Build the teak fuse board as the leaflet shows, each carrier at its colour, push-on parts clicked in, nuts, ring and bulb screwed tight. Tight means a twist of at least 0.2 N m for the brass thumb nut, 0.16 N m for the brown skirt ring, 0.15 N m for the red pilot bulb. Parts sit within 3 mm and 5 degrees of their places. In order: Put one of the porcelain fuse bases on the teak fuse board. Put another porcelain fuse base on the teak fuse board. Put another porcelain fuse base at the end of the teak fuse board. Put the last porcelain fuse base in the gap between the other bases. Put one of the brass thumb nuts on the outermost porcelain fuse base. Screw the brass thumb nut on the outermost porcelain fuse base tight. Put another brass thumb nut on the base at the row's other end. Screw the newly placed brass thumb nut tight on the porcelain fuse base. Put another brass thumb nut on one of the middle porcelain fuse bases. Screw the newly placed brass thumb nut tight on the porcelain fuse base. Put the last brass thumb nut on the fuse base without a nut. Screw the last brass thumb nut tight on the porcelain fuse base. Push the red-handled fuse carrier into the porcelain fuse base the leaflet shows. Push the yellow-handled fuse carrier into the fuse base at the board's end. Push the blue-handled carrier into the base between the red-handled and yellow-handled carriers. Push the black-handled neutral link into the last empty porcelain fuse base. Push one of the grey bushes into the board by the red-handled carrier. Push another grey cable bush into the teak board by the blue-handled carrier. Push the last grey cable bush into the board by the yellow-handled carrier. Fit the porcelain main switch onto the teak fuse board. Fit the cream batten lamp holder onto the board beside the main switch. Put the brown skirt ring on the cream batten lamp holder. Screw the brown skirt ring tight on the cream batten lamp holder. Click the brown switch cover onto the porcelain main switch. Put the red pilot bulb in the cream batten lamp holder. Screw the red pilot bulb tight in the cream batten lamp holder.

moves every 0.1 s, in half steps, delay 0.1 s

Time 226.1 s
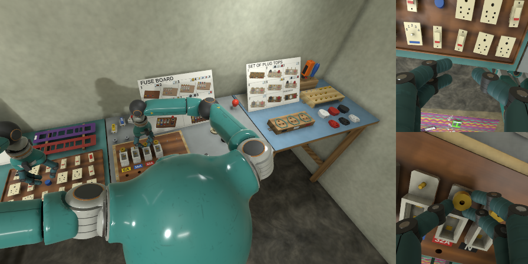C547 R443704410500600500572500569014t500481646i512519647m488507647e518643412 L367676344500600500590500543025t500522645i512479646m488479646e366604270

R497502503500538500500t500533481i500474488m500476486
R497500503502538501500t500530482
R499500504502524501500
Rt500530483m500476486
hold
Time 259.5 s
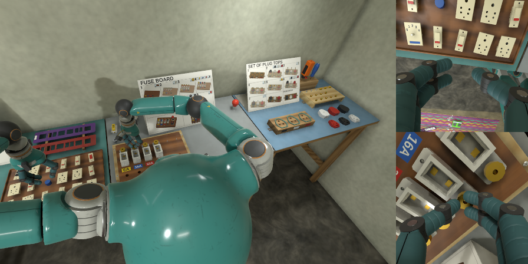C547 R430701405500600500409500542003t500489646i512509646m488510646e505637407 L367676344500600500590500543025t500522645i512479646m488479646e366603270

R499510497500618500500
R499510497500624500500i500502501m500500501
R499510497500624500500
R499510497498624499500i500503502
R499510497498624499500m500501502
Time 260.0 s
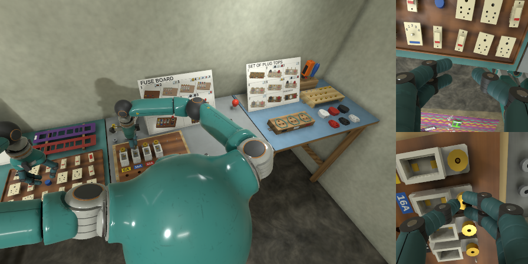C547 R429701405499600501496499600002t500489646i512508646m488510646e504639406 L367676344500600500590500543025t500522645i512479646m488479646e366604270

R498510499500626500500i500503502e498518495
R498510499500626500500
R500510500499624502500i500504502
R499510502499624502500
R499510502499622502500i500504502
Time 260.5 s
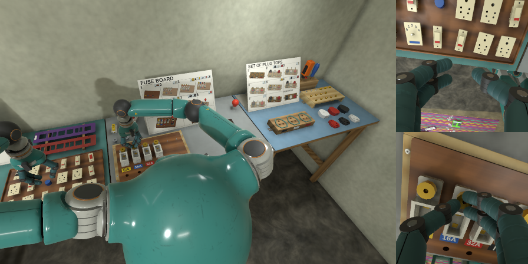C547 R429701405500600501583500556002t500489646i512509646m488509646e504641405 L367676344500600500590500543025t500522645i512479646m488479646e366604270

R499512502500624500500i500505502m500503502
R501512503500624500500
R501512503500624500500i500505502e501522496
R504512501499624502500i500506502m500503502e503526497
R504512501499626502500e505522498
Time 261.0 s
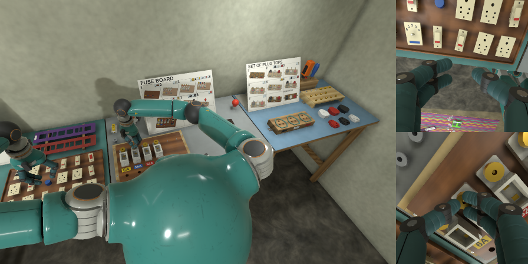C547 R429701406500600500587500450002t500489646i512509646m488509646e503644404 L367676344500600500590500543025t500522645i512479646m488479646e366604270

R504512501500624500500m500504502e503518497
R504512500500624500500e503520499
R504512500502624501500i500507502e503522497
R505512498501624498500e503522497
R505512498501616498500m500504502e501522496
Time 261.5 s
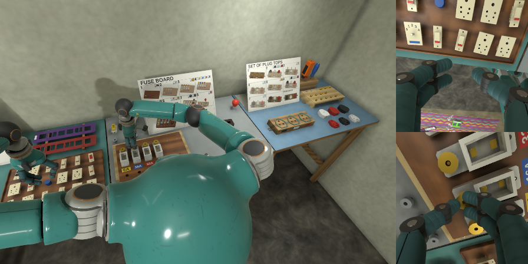C547 R430701407499600500493500400002t500489646i512509646m488509646e504648404 L367676344500600500590500543025t500522645i512479646m488479646e366604270

R504512500501574498500e501516496
R503512499500530500500m500505503
Ri500507503
hold
hold
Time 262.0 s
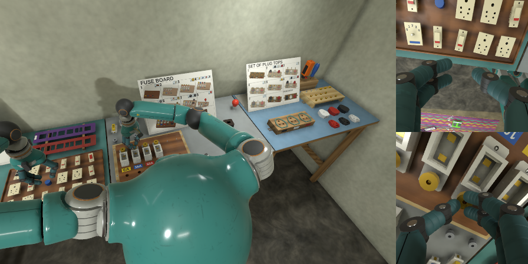C547 R430700406499600500442500419003t500489646i512510646m488509647e505650404 L367676344500600500590500543025t500522645i512479646m488479646e366603270

R503504499m500505502
R503496499499494497500
R498496499499452497500i500505502
R496498500501406498500m500501500
R496500500500384500500i500496499m500497499
R496500500500380500500i500495498
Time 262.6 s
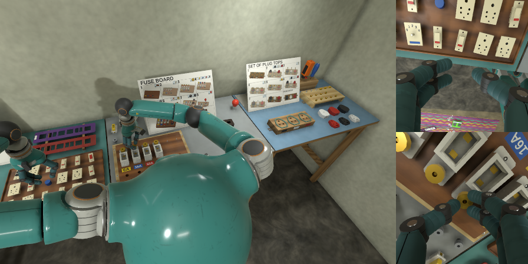C547 R430700406500600500483500401008t500489646i512516649m488513648e504647404 L367676344500600500590500543025t500522645i512479646m488479646e366603270

R496500500498378499500i500495498m500497499
R496500499499380497500
R497502497500380500500m500499499
R497502497500378500500
R499500497500378500500e498496499
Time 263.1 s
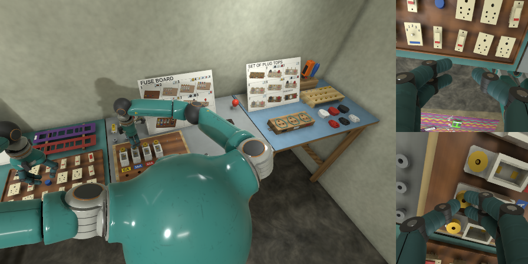C547 R429700406500600500581500442004t500489646i512511647m488510647e504643405 L367676344500600500590500543025t500522645i512479646m488479646e366603270

R500500496498378499500
R500502494498378499500
R500502496500378500500
R501500496500380500500
R503500497501378498500
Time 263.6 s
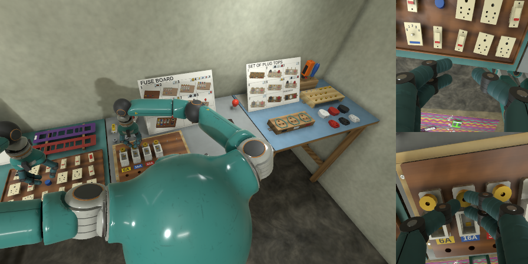C547 R429700405500600500588500548004t500489646i512510647m488510646e504641405 L367676344500600500590500543025t500522645i512479646m488479646e366603270

R503500497501378498500
R503502497498378499500
R504502500498380499500e505500504
R504500501498380499500
R504500501501378498500
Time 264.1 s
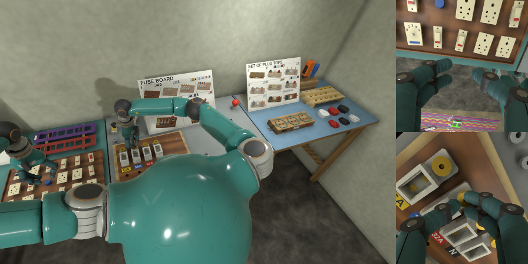C547 R429700404500600500506500600004t500489646i512510647m488510646e505639406 L367676344500600500590500543025t500522645i512479646m488479646e366603270

R504500501500378500500
R504500501498376499500
R503502503501386498500
R503508503500428500500
R502516501500482500500
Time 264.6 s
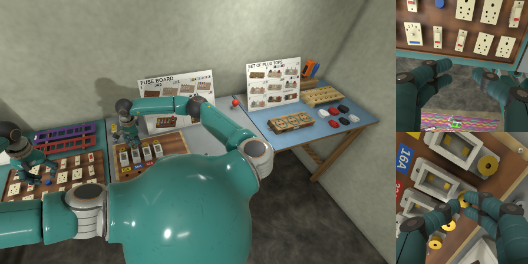C547 R430700405500600500414500551004t500489646i512510647m488510646e505637407 L367676344500600500590500543025t500522645i512479646m488479646e366603270

R499512497500546500500
R500510496500594500500e497516497
R499510497498618499500e497518497
R499510497498622499500i500502501m500500501e495514496
R499510497500624500500e495512496
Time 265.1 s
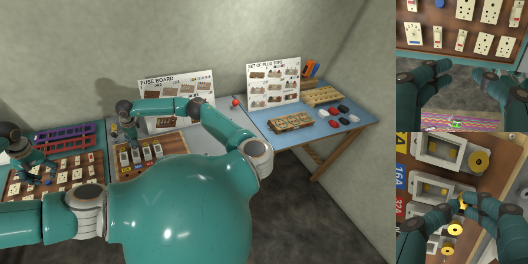C547 R430701405499600500444500583003t500489646i512508646m488510646e505639406 L367676344500600500590500543025t500522645i512479646m488479646e366603270

R499510497500624500500i500503501e497514497
R498510499500626500500
R498510499498626499500i500503502
R497510501499624502500
R497510501499624502500i500504502m500501502
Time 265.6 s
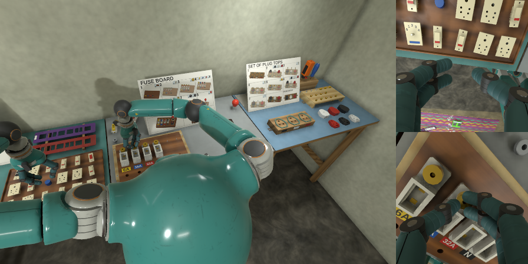C547 R429701405500600500550500586002t500489646i512509646m488509646e504641405 L367676344500600500590500543025t500522645i512479646m488479646e366604270

R499510502500624500500
R499510502500624500500i500505502
R499510502499626502500m500502502e501520496
R501510503499624502500i500505502m500503502e501524496
R503512503500624500500i500505502
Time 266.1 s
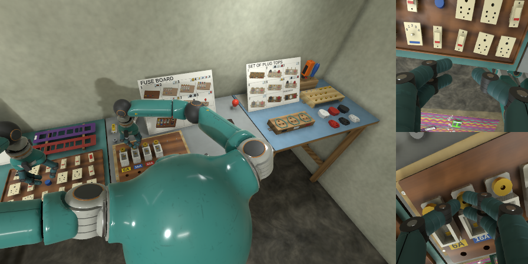C547 R428701406500600500600500492002t500489646i512509646m488509646e503643405 L367676344500600500590500543025t500522645i512479646m488479646e366603270

R503512503500626500500
R504512501500624500500
R504512501500624500500i500506502m500504502
R504512500502624501500
R506512500502624501500
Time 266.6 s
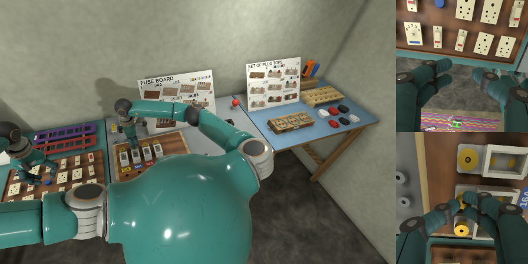C547 R429701406500600500536500407002t500489646i512509646m488509646e504646404 L367676344500600500590500543025t500522645i512479646m488479646e366603270

R507512498500624500500e502528494
R505512498501616498500i500507502m500505502e500528494
R505512498501574498500e500518496
hold
R502512501499508497500i500507503
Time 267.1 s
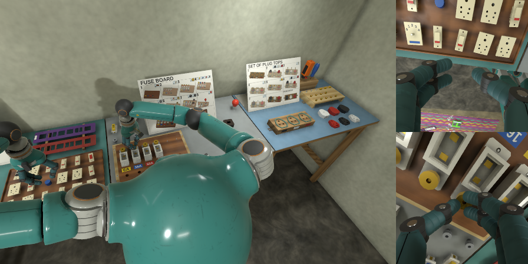C547 R430701406499600500444500417003t500489646i512509646m488509646e505651404 L367676344500600500590500543025t500522645i512479646m488479646e366604270

hold
hold
R502504501
R502496501500492500500m500504503
R500496500500450500500
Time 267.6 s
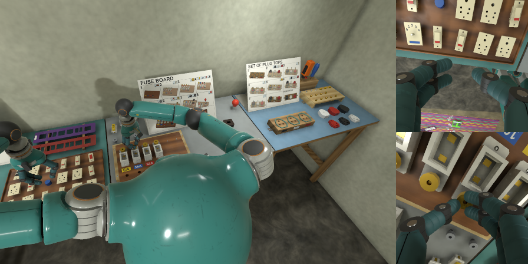C547 R430700407500600500442500419005t500489646i512511647m488511647e504650403 L367676344500600500590500543025t500522645i512479646m488479646e366604270

R496496499500406500500
R496498500501386498500i500497499m500499500
R496500500501380498500i500495498m500497498
R496502500498378499500i500495498
R494502498498378499500m500497498
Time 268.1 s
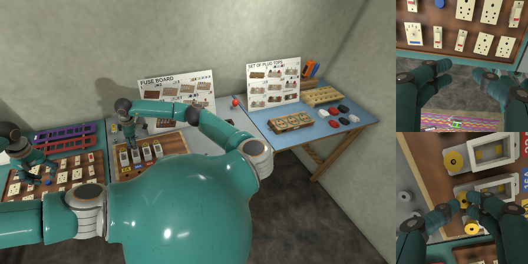C547 R429700406500600501527500404005t500489646i512512647m488512648e504646404 L367676344500600500590500543025t500522645i512479646m488479646e366603270

R497500497498378499500m500499499
R497500497500378500500e498496499
R499502497500380500500i500499500
R500502496500378500500
R500500496501378498500
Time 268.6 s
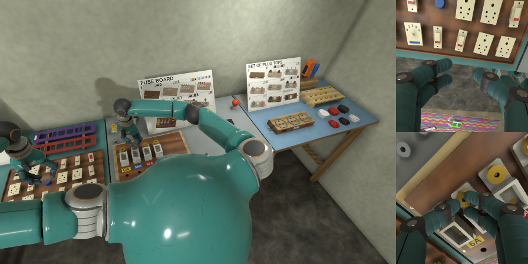C547 R429700406500600500598500482004t500489646i512510647m488510647e504644404 L367676344500600500590500543025t500522645i512479646m488479646e366603270

R500500496501378498500
R501502496498378499500
R503502497498378499500
R503500497498378499500
R503500497500378500500
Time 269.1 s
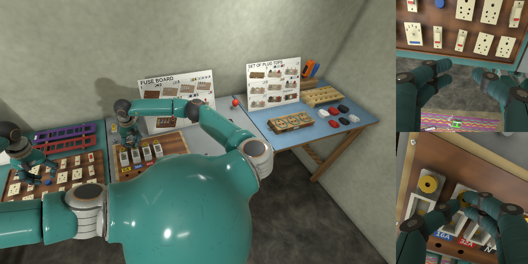C547 R429700405500600500558500581003t500489646i512510647m488510647e504640405 L367676344500600500590500543025t500522645i512479646m488479646e366603270

R505500498500380500500e505500504
R506500500501378498500
R506502502499378497500
R503500503498378499500
R503500503498378499500
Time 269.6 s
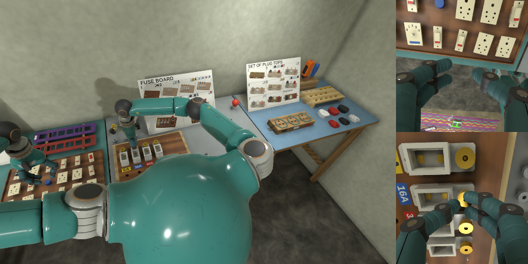C547 R430700404500600500452500588003t500489646i512510647m488510647e505639406 L367676344500600500590500543025t500522645i512479646m488479646e366603270

R503502503500388500500
R502508501500428500500
R500514500500480500500
R499514497500546500500
R499510497500596500500
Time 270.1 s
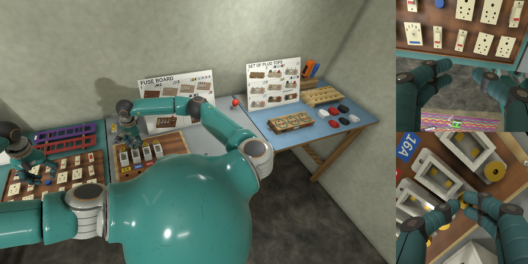C547 R430701405499600500411499545002t500489646i512509646m488510646e506638407 L367676344500600500590500543025t500522645i512479646m488479646e366603270

R499510497500618500500i500502501e497518497
R499510497500622500500
R499508497498624499500i500503501
R498508499498626499500i500504501m500500501
R498510499500624500500
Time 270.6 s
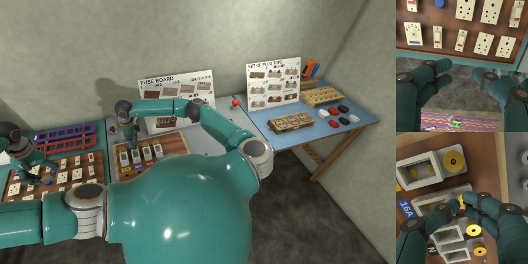C547 R429701404500600500508500600002t500489646i512508646m488510646e504640406 L367676344500600500590500543025t500522645i512479646m488479646e366604270

R497510501500624500500i500504502m500501502
R497508501500624500500
R499510502499624502500i500504502e499520497
R499510502499624502500
R499510502499624502500i500504502
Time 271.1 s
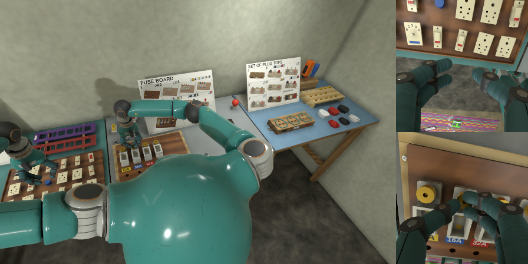C547 R428701405499600500589500546002t500489646i512509646m488509646e504642405 L367676344500600500590500543025t500522645i512479646m488479646e366603270

R501510503500624500500m500503502
R501510503500624500500
R501510503500626500500i500505502
R504512501500624500500e503522497
R504512501500624500500m500504502e503526497
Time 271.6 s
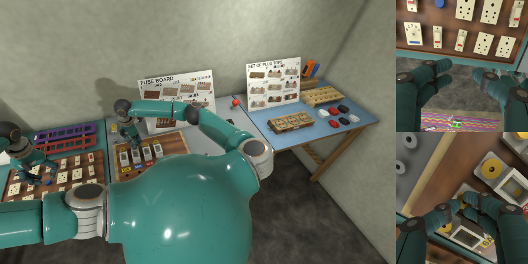C547 R429701406500600500573500432002t500489646i512509646m488509646e503645404 L367676344500600500590500543025t500522645i512479646m488479646e366603270

R504512501500624500500e505524498
R504512500502624501500i500506502e505522498
R504512500502626501500m500505502e506522496
R505512498500624500500e504522495
R505512498500616500500e502522494
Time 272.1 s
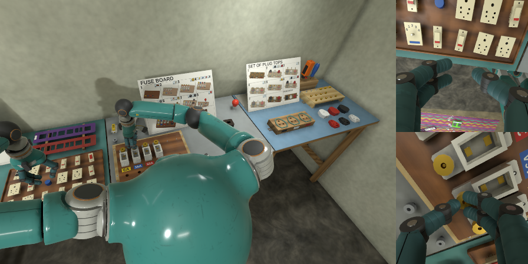C547 R430701407500600500482500402002t500489646i512509646m488509646e504649404 L367676344500600500590500543025t500522645i512479646m488479646e366603270

R504512500501574498500i500507503
R503512499501532498500m500505503
hold
hold
hold
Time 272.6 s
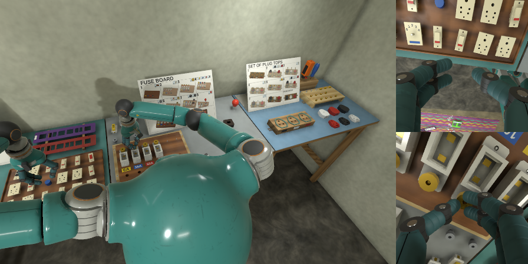C547 R430701406500600500441500419003t500489646i512509646m488509646e504651403 L367676344500600500590500543025t500522645i512479646m488479646e366603270

R503504499
R502496501498494499500i500508503
R500496500498454499500m500505502
R497498501501412498500i500504501
R496500500501390498500i500497499m500498499
R496500500498388499500i500495498m500496498
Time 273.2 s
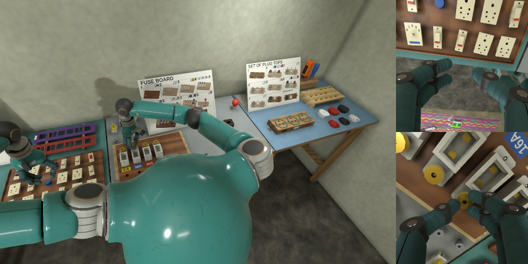C547 R430700406500600500471500404008t500489646i512516649m488514649e504649404 L367676344500600500590500543025t500522645i512479646m488479646e366603270

R496500500498386499500i500494498
R496502499500386500500
R496502499500386500500
R497500497498386499500e498494499
R497500497498386499500
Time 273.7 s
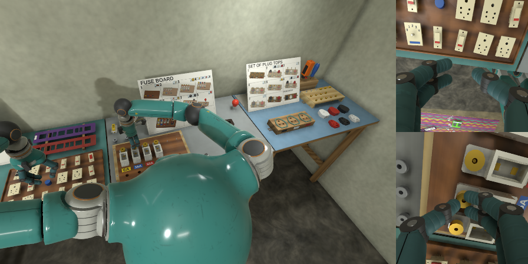C547 R429700406500600500568500427004t500489646i512510647m488510647e504645405 L367676344500600500590500543025t500522645i512479646m488479646e366603270

R498502495500386500500
R500502496500384500500
R501500496500386500500
R501500496500386500500
R501502496501386498500
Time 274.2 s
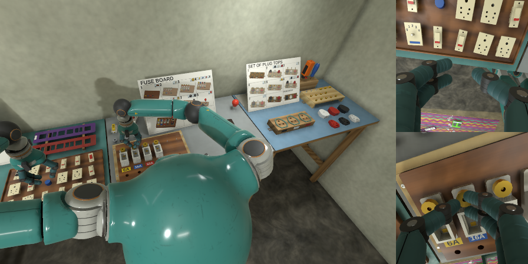C547 R428700405500600500597500523004t500489646i512510647m488510647e504642405 L367676344500600500590500543025t500522645i512479646m488479646e366603270

R503502497499386497500
R503502497498394499500e504500501
R503508499500432500500
R501516498500482500500
R497512501500542500500
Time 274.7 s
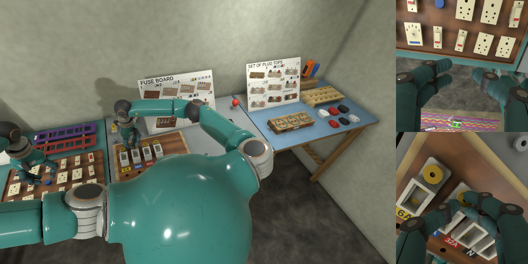C547 R429701404500600500541500591004t500489646i512510647m488510647e504641405 L367676344500600500590500543025t500522645i512479646m488479646e366603270

R496512500500590500500
R496512500500612500500
R497510501499616502500i500502501
R497510503499616502500e501520498
R499510504499618502500i500503501e501522498
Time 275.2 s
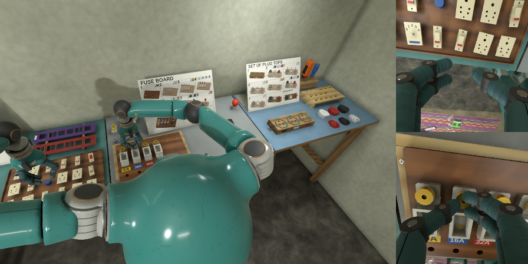C547 R429701405500600501591500541002t500489646i512508646m488510646e503642405 L367676344500600500590500543025t500522645i512479646m488479646e366604270

R499510504499618502500
R500510504502616501500
R500510504502616501500i500504501
R503510503500618500500
R503510503500618500500m500500502
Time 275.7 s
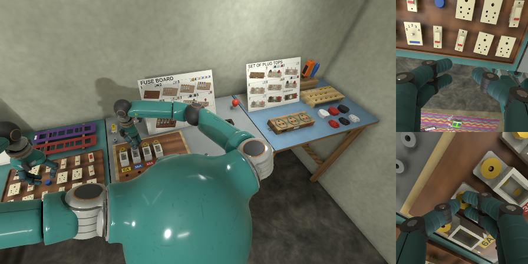C547 R429701406500600500581500442003t500489646i512509646m488510646e503645404 L367676344500600500590500543025t500522645i512479646m488479646e366603270

R503510503502616501500i500503502e504524495
R503512503502616501500
R501512503502616501500i500500501
R501512503502618501500i500498499
R503514503502612501500
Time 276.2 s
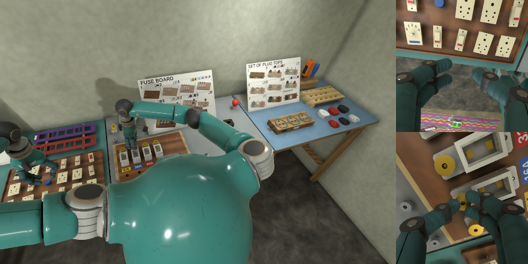C547 R430701406500600500490500400005t500489646i512512648m488511647e504649403 L368676344500600500590500543025t500522645i512479646m488479646e366603270

R503512503503572499500i500499499
R502512505501530498500m500500501
hold
hold
R502502507
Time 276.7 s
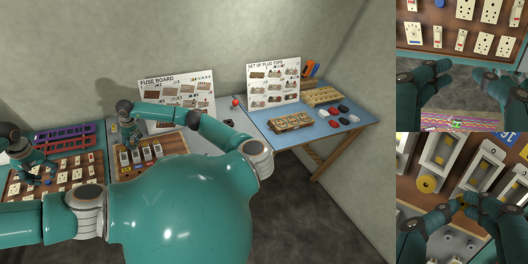C547 R430701405499600499442499419003t500489646i512510646m488510647e505651403 L367676344500600500590500543025t500522645i512479646m488479646e366603270

R502494507501494498500t500496499i500504500m500504500
R500494506501454498500t500488500i500512500m500513500
R499496502501410498500
R499498497500388500500m500508499
R499500497500384500500
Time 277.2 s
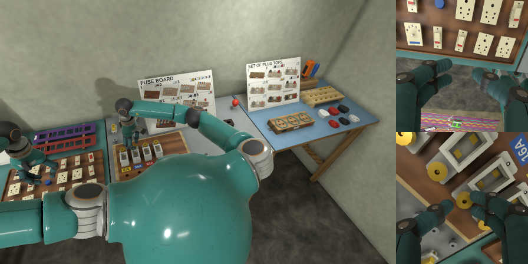C547 R430700406500600500492500400025t500478646i512520646m488522647e505648404 L367676344500600500590500543025t500522645i512479646m488479646e366603270

R498500499500382500500e499492502
R499502497499380497500
R499502497499382497500
R498500499500382500500
R500500500498384499500
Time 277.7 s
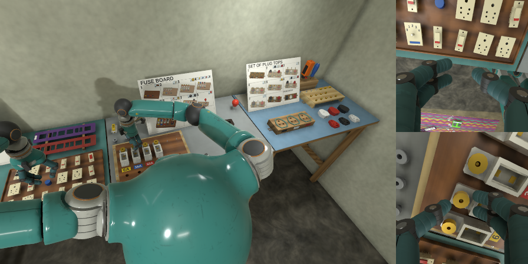C547 R430700406500600501585500447027t500477646i512522646m488522646e504645405 L367676344500600500590500543025t500522645i512479646m488479646e366603270

R501502498498380499500
R499502497500382500500
R499500497500382500500
R498500499498382499500e498496499
R498502499498390499500
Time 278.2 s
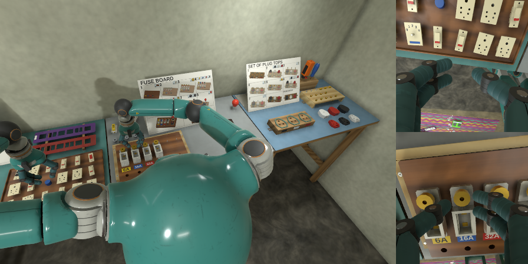C547 R429700405500600500586500551027t500477646i512522646m488522646e505642405 L367676344500600500590500543025t500522645i512479646m488479646e366603270

R499502497500430500500
R500500500
R500500500500496500500
hold
R500502500
R502512501
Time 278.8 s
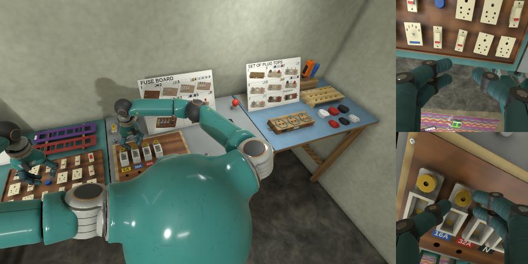C547 R429700405500600500566500575027t500477646i512522646m488522646e504641406 L367676344500600500590500543025t500522645i512479646m488479646e366603270

R502520501
R502520501
R500516500t500505499i500496500m500497500
R500512500t500506499m500496500
Rt500505500i500496500
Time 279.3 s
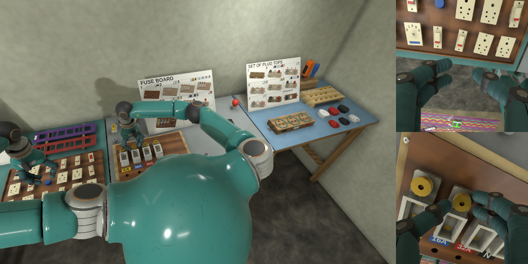C547 R430704405500600500566500575026t500478646i512521646m488521646e505643405 L367676344500600500590500543025t500522645i512479646m488479646e366603270

Rt500499500i500495500m500496500
Rm500496500
Ri500495500
R500500500500502500500i500501500m500496500
R501500498500516500500m500496500
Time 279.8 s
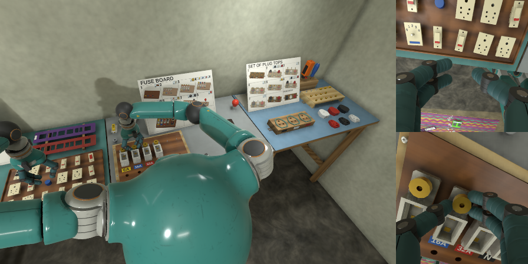C547 R430704405500600500567500574018t500480645i512515647m488515646e505644405 L367676344500600500590500543025t500522645i512479646m488479646e366603270

R499500497500532500500m500496500
R498502499500538500500m500496500
R498500499500536500500t500505499i500495499m500496499
R500500500500524500500t500518492i500485494m500487494
Rt500528486i500477490m500478489
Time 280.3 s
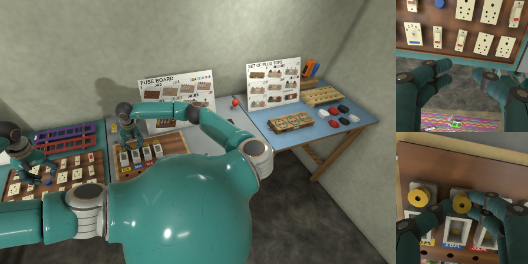C547 R430704405500600500584500554016t500481645i512516647m488513647e504644405 L367676344500600500590500543025t500522645i512479646m488479646e366603270

Rt500522489i500482492m500482491
Rt500524488i500480491m500481491
Rt500526486i500478490m500479489
Rt500529484i500476488m500476488
hold
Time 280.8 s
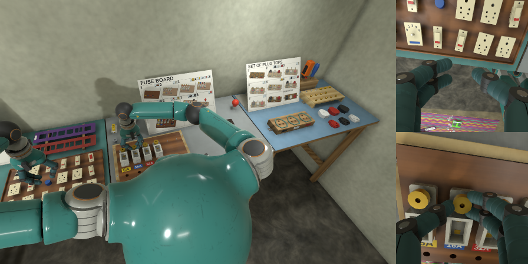C547 R429705405500600500585500553012t500483644i512514646m488511646e504644405 L367676344500600500590500543025t500522645i512479646m488479646e366603270

R500496500
Rm500477488
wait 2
Rt500516493i500487495m500488495
Rt500500499i500499500m500499500
R500496500t500499500i500501500m500501500
R500496500500498500500t500498500i500502500m500502500
R500498500500486500500t500498500i500502499m500502499
